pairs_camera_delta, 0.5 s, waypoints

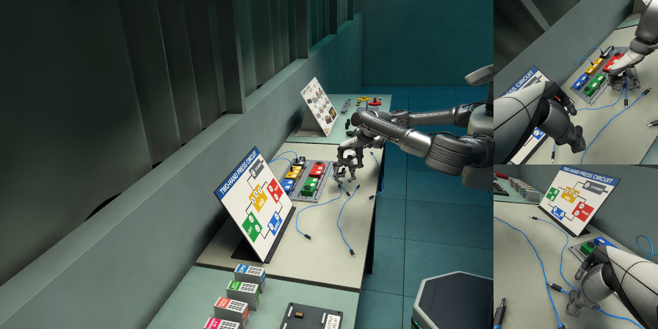R 445 81 1871, 12 99 11, -98 14 -13, 12, tips 16 31 122, 18 71 123, 7 47 80, -11 44 71. L 407 10 1630, 9 91 40, 78 18 -59, 12, tips 16 -30 122, 18 -71 124, 7 -47 80, -11 -44 71. Base. Camera 899, -8 -91 -40

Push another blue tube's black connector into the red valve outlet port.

R: position x=-3 y=+4 z=-1 rotation rx=-1.4 ry=+0.5 rz=+0.7 thumb thumb_x=+0 thumb_y=+0 thumb_z=+0 index index_x=+0 index_y=+0 index_z=+0 middle middle_x=+0 middle_y=+0 middle_z=+0 ring ring_x=+0 ring_y=+0 ring_z=-1 | L: position x=+1 y=+0 z=+0 grip=-1 thumb thumb_x=+0 thumb_y=-1 thumb_z=+0 index index_x=+0 index_y=+1 index_z=+0 middle middle_x=+0 middle_y=+0 middle_z=+0 ring ring_x=+0 ring_y=+0 ring_z=+0 | base forward=+0 left=+0 turn_left=+0.0
